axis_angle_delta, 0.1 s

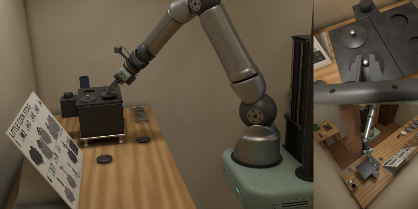R 502 -409 213, 70 -22 -68, -30 -95 0, 12. Base. Camera 484 1094 606, -11 -95 -30, -99 13 -5

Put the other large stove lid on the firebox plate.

position: 0.0 0.0 -0.8; rotation: -0.39 -0.92 0.07 0.1; gripper: 0.0
